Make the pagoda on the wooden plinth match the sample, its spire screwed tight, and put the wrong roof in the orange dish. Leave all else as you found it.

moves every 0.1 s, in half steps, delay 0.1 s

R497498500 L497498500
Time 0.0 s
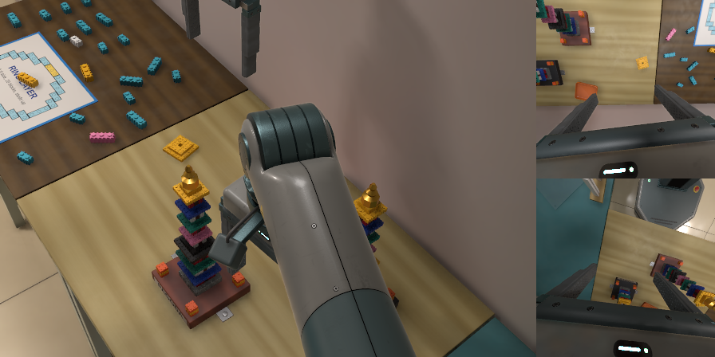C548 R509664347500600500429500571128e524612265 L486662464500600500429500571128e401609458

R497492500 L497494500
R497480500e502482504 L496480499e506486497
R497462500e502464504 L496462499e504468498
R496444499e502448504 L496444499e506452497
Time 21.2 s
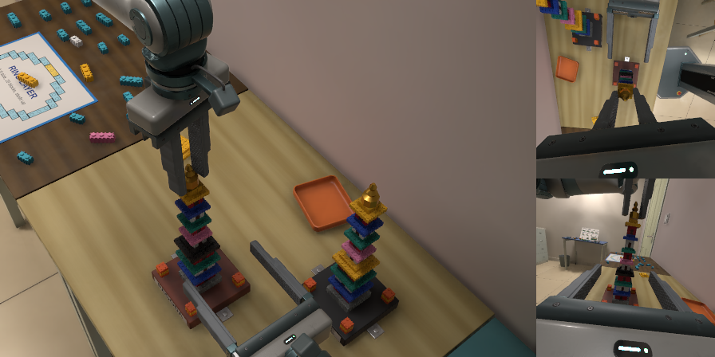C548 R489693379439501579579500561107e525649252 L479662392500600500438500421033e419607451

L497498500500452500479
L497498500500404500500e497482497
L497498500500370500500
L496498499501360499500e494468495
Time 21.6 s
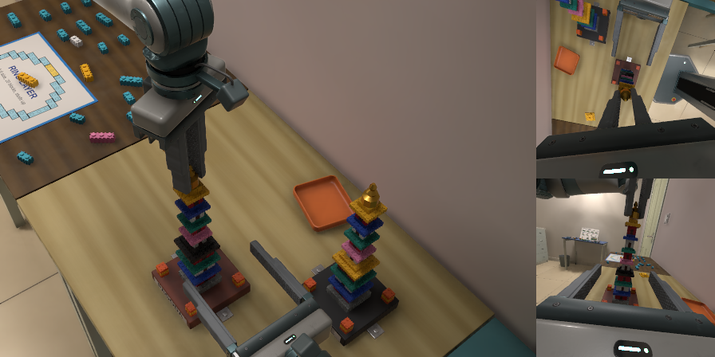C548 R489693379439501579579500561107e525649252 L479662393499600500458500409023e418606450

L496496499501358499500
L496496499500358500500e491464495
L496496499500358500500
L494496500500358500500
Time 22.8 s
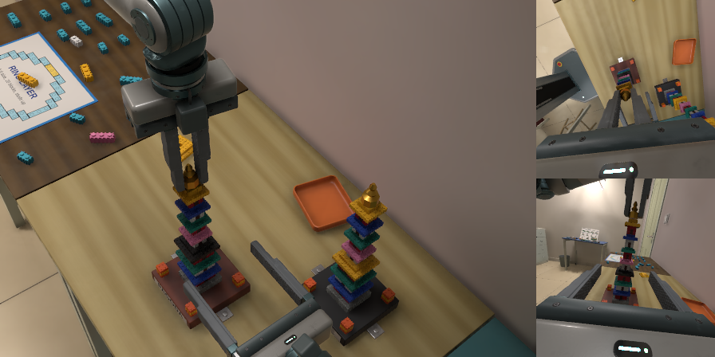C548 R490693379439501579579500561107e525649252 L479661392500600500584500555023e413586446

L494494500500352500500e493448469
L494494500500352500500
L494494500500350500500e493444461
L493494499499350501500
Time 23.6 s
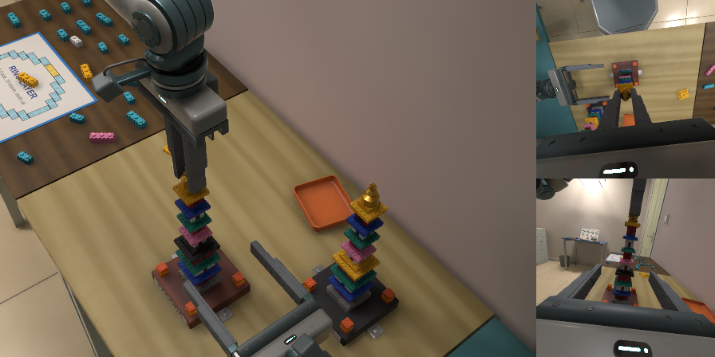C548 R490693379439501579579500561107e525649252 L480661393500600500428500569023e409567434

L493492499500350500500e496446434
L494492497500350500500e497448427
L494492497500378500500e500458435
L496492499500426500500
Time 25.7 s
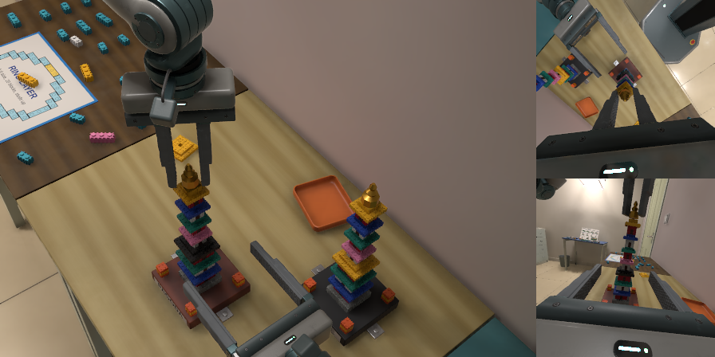C548 R489693379439501579579500561107e525649253 L479661392500600500400500500033e408561428

L497498497500648500500e515560549
L496498499500648500500
L497498500500648500500e514558538
L496498502500650500500
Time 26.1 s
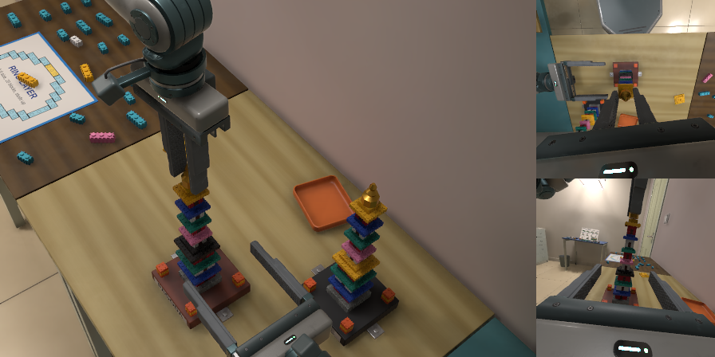C548 R489693379439501579579500561107e525649253 L479661392500600500437500578033e410571438

L497500500500650500500e515554528
L497500500500648500500
L497498500500648500500
L497498500500648500500e515552519
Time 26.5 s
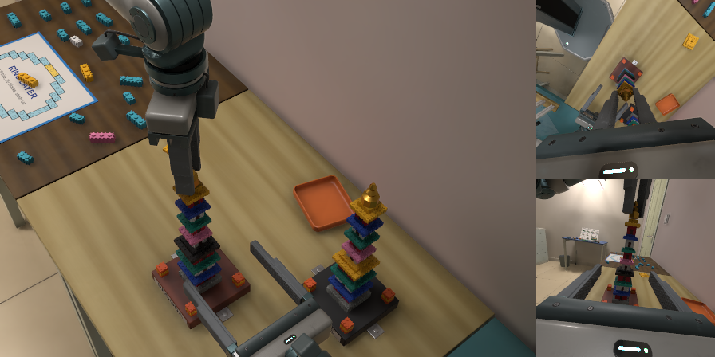C548 R489693379439501579579500561107e525649253 L479661392500600499522500597033e412581444

L497500500500648500500
L497500500501646499500e513544512
L496500499501644499500
L497498500500638500500e512538508
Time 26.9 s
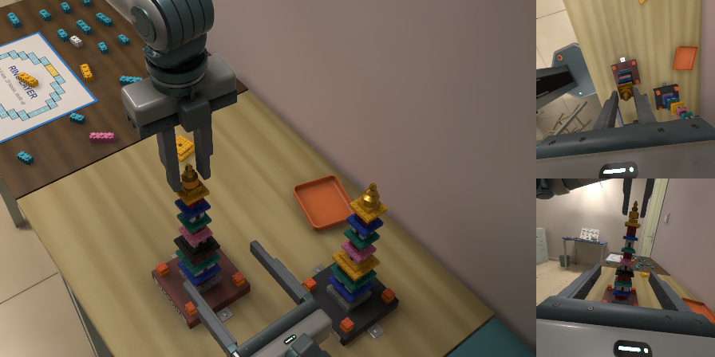C548 R489693379439501579579500561107e525649252 L479661392500600499590501544033e414589448

L497498500500632500500e510528504
L497498500500630500500e509520503
L496498499500634500500
L496498499500638500500e510530504
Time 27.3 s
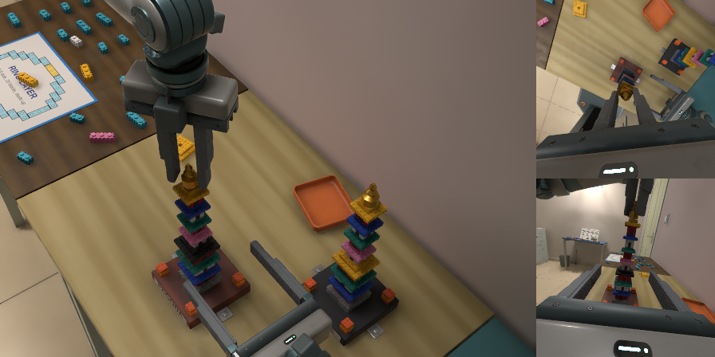C548 R489693379439501579579500561107e525649252 L479661393499600500594500465033e416594449

L497500500500640500500
L499498501500640500500e507530504
L497498500499642499500
L497498500499642499500
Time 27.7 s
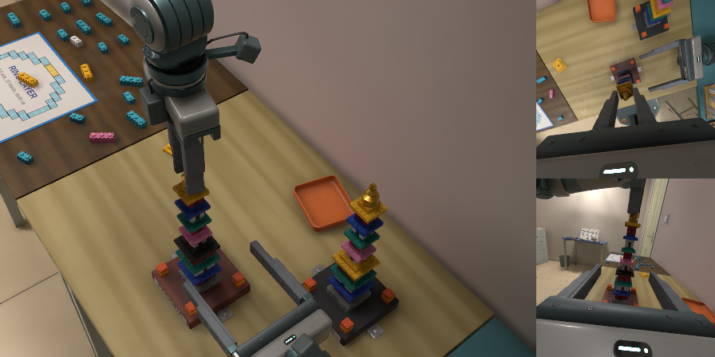C548 R489693379439501579579500561107e525649253 L479661393499600500537501407033e417600450

L497500500500642500500e507532504
L497500500500630500500
L497498500500590500500
hold
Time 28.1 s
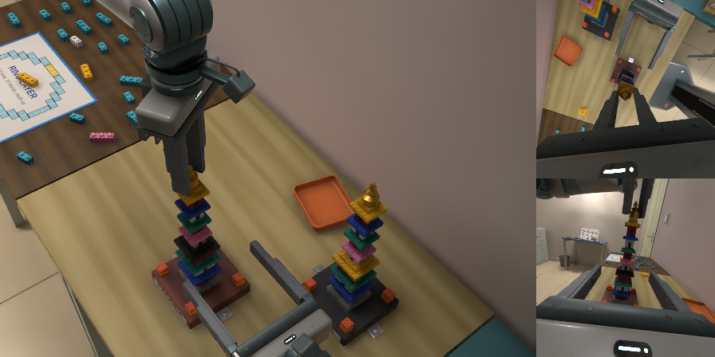C548 R489693379439501579579500561107e525649252 L479661393500600500455500411033e418605450

hold
hold
hold
L496498499500452500480
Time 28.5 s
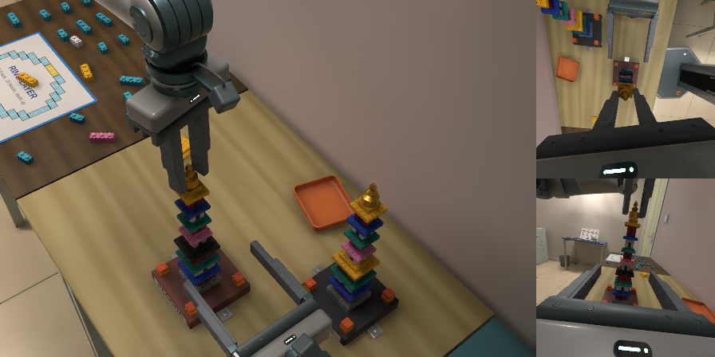C548 R489693379439501579579500561107e525649252 L479661393500600500438500421033e419606451

L496498499501406499500e497482497
L497498500501370499500
L496498499500360500500e494468495
L496498499500358500500
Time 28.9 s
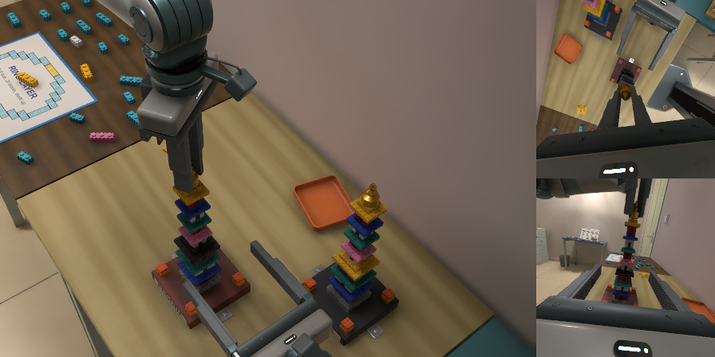C548 R490693379439501579579500561107e525649253 L479661393500600500477500403023e418604450

L496498499500358500500
L496498499501358501500e494466492
L497496500500358500500
L494496500501358501500
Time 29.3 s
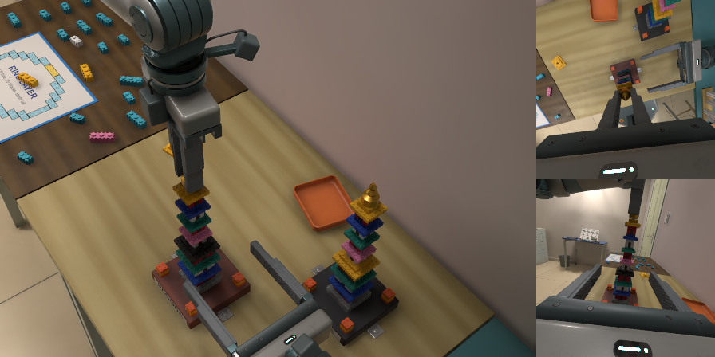C548 R489693379439501579579500561107e525649252 L479661392500600500559500419023e416598450

L494496500500358500500e495464487
L494496500500356500500
L494496500500354500500e492458485
L494496500501352501500e494454480
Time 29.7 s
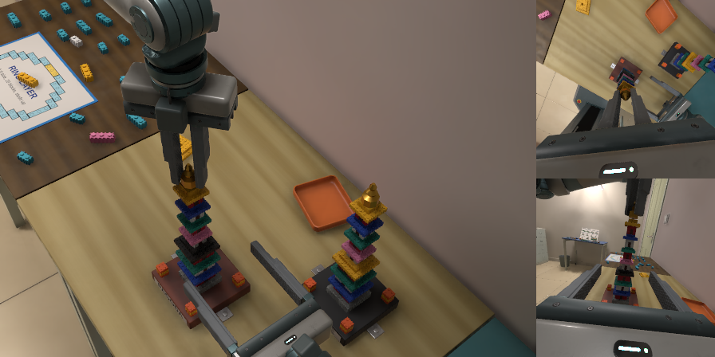C548 R490693379439501579579500561107e525649252 L479661392500600499600500491023e415592449

L494496500501352501500
L494496500499352501500e492452476
L494496500499352501500
L494494500499350501500e492448471
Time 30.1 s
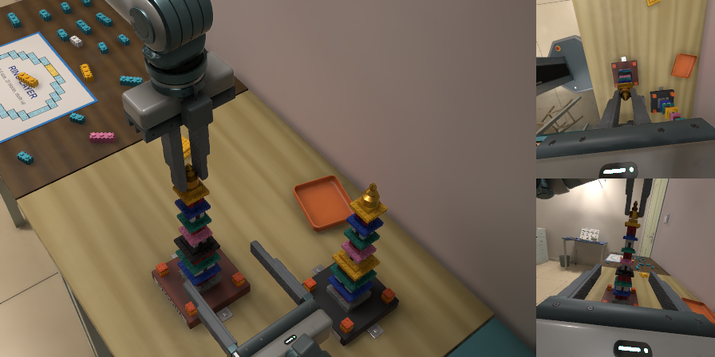C548 R490693379439501579579500561107e525649253 L480661392500600500569500572023e413584446

L494494500500350503500
L493494499499350501500e493446463
L493494499499352501500
L493494499500352500500e491446454
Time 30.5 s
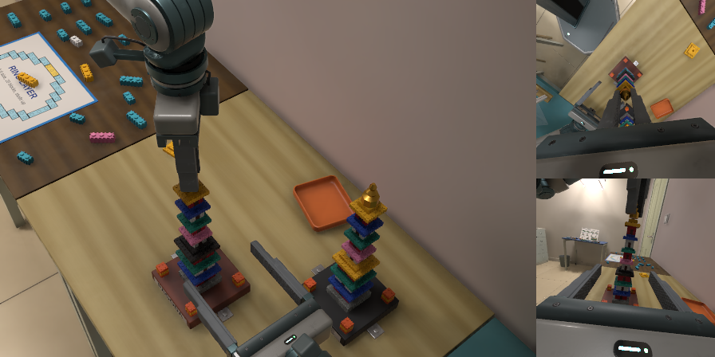C548 R490693379439501579579500561107e525649253 L480661393500600500487500599023e411574440

L493494499500352500500
L493494499500350500500e494444445
L494494497500350500500
L494494497500350500500e496444434
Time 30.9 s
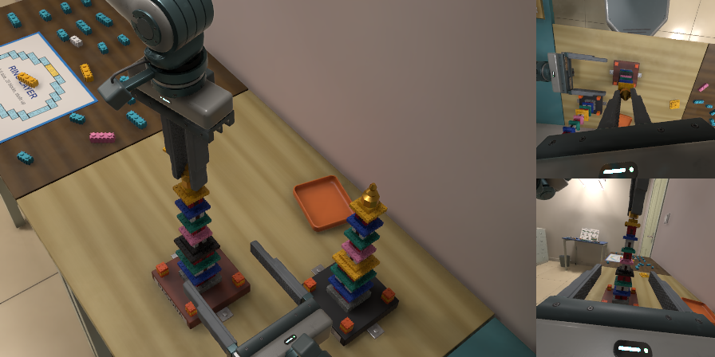C548 R490693379439501579579500561107e525649252 L479661393500600500414500552022e409565432

L494492497500352500500
L496492499500378500500e496458436
L496492499500426500500
hold
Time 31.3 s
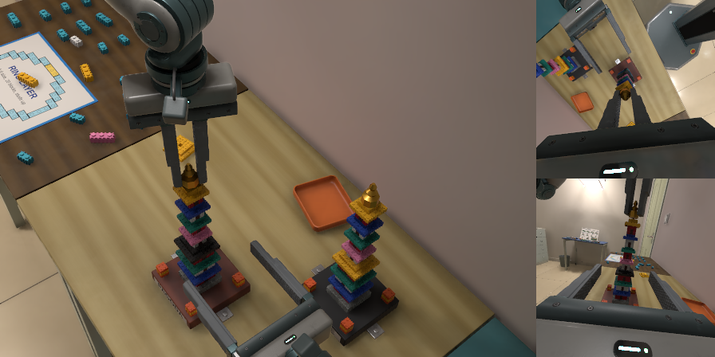C548 R490693379439501579579500561107e525649253 L479661393500600500405500468022e408555421

hold
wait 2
L496498499
hold
hold
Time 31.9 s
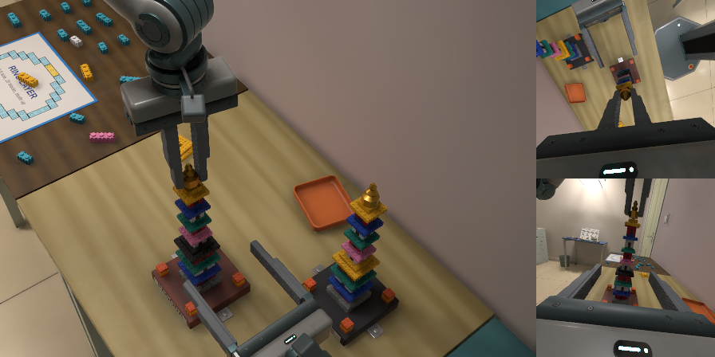C548 R489693379439501579579500561107e525649253 L479661393500600500410500456022e408554419

hold
L497498500
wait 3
L496496499500550500511e506536549
L496494499500598500500
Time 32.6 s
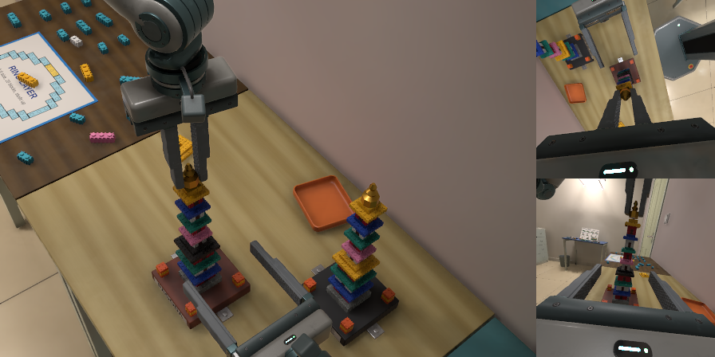C548 R489693379439501579579500561107e525649253 L479661393500600500410500457025e408554419

L496496502499636499500
L497496503499646499500e511562568
L497498500500648500500
L497498497500648500500e514558546
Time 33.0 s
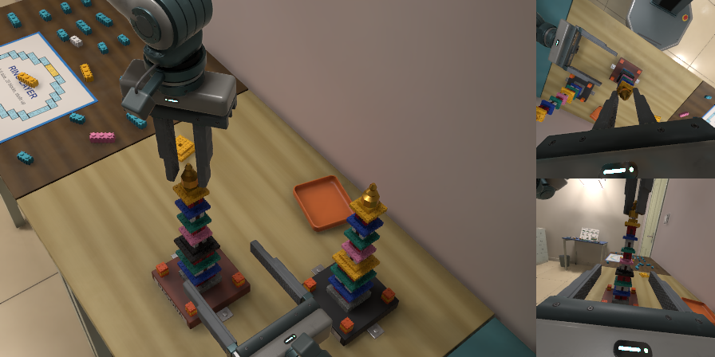C548 R489693379439501579579500561107e525649253 L479660393500600500406500533033e409564432

L497500497500648500500
L497500500500648500500e516560539
L497500503500648500500
L497498500500648500500e515554528
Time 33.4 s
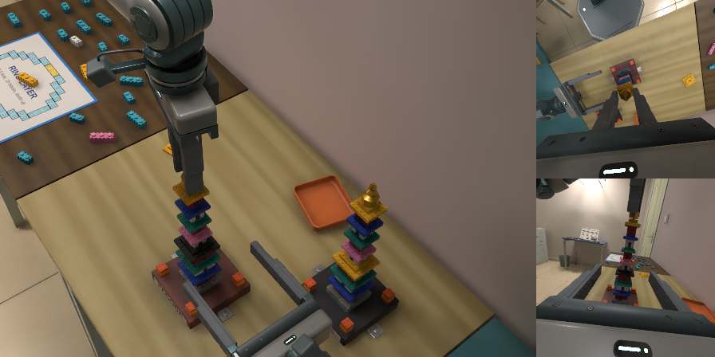C548 R490693379439501579579500561107e525649252 L479660392500600500467500594033e411574440

L497498500500648500500
L496498499500650500500e515552522
L496500499500650500500
L497500500500648500500e515550516
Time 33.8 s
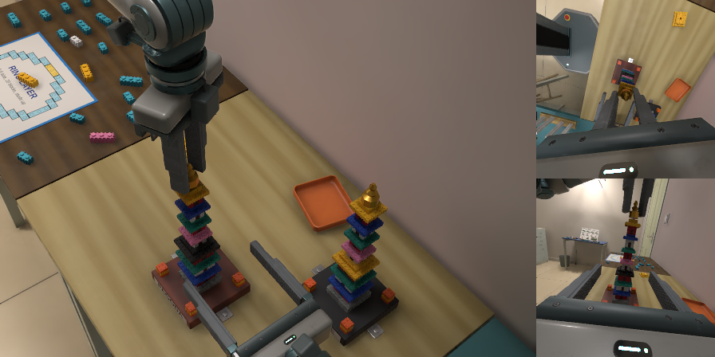C548 R489693379439501579579500561107e525649253 L479660392500600500553501585033e413583445

L497500500500646500500
L497498500500644500500e512542511
L496498499500638500500
L497498500500630497500e507522504
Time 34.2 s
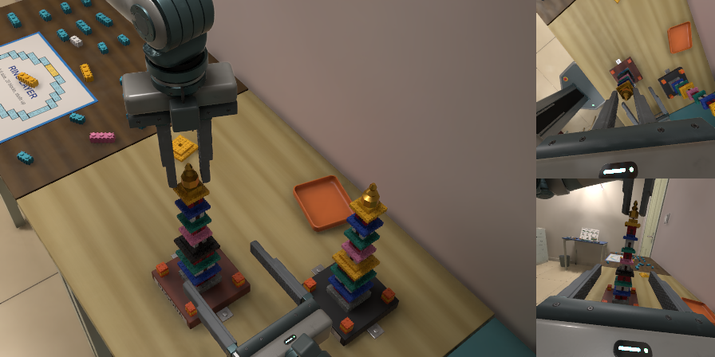C548 R489693379439501579579500561107e525649253 L479660393499600500599501513033e415591448

L497500500499628499500e504518504
L497500500500634500500
L497498500500638500500
L499500499500642500500e513538504
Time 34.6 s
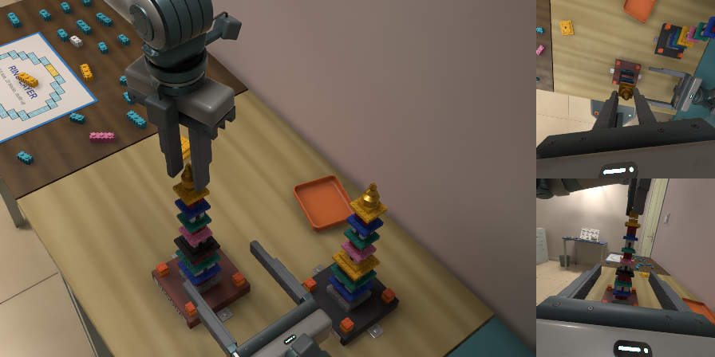C548 R489693379439501579579500561107e525649253 L479660393499600500579500438033e416595449

L497498500500642500500
L497500500500642500500
L496498499499642499500e509532503
L497500500500640500500
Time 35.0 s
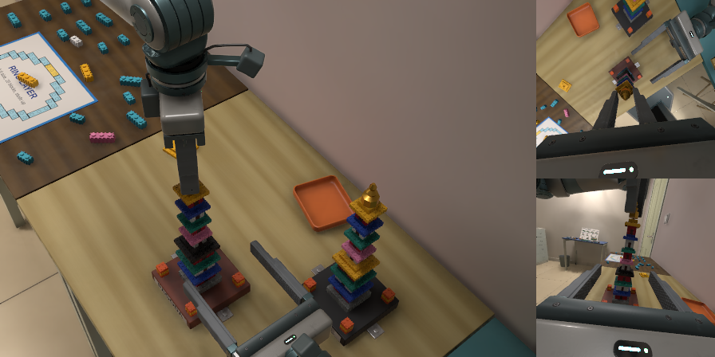C548 R489693379439501579579500561107e525649253 L479661392499600500505500400033e418602450

L497498500500630500500
L497498500500590500500
L497498500
hold
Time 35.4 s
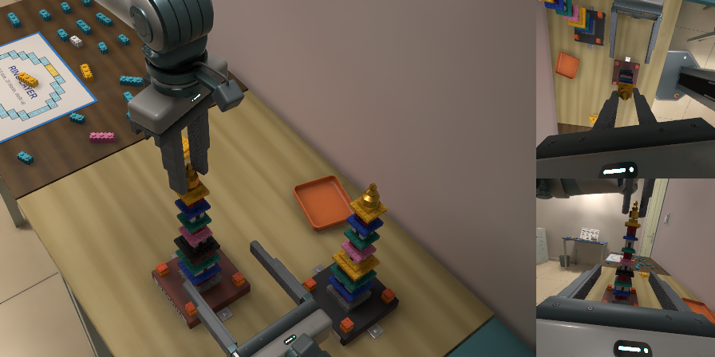C548 R489693379439501579579500561107e525649252 L479661392500600500440500420033e419606450

hold
hold
L497498500500452500479e494474497
L497498500500406500500
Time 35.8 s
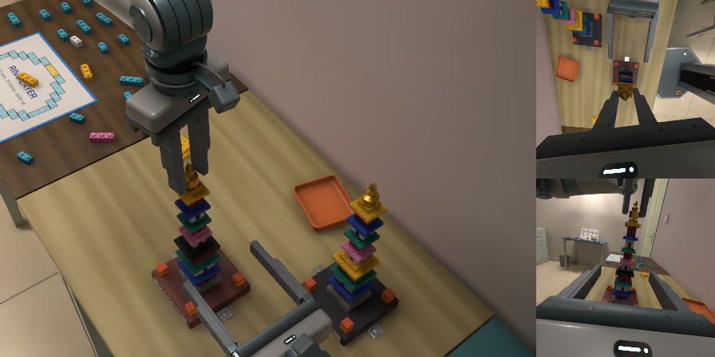C548 R489693379439501579579500561107e525649252 L479661392500600500439500421031e419607450

L496496499500370500500e491458495
L496496499501360499500
L496496499501358499500e493462493
L496496499500358500500
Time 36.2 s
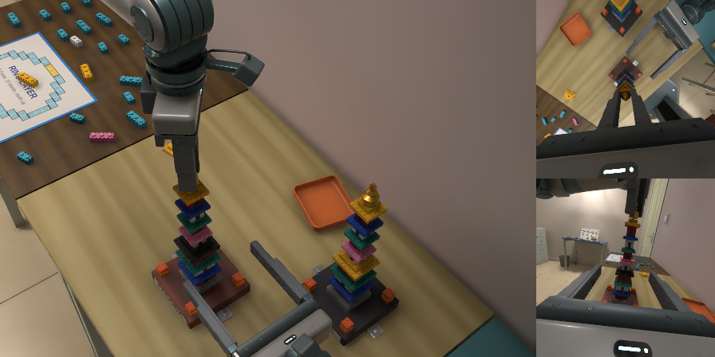C548 R490693379439501579579500561107e525649253 L479661392500600500509500400023e417601450

L496496499500358500500e494462489
L494496500500358500500
L494496500500356500500e491456486
L494496500500354500500
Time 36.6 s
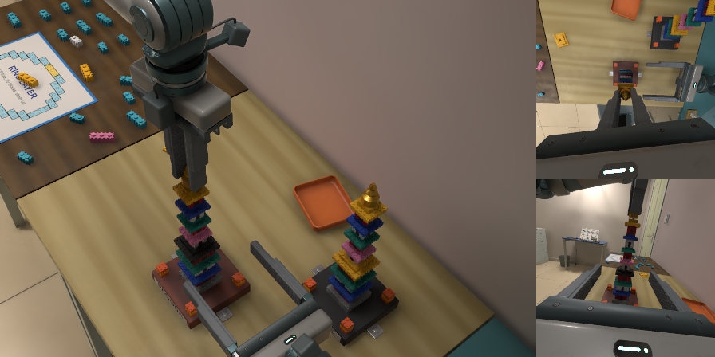C548 R490693379439501579579500561107e525649253 L479661392500600500581500442023e415594449

L494496500500352500500e492454482
L494494500501352501500
L494494500500352500500e493454478
L494494500500352500500
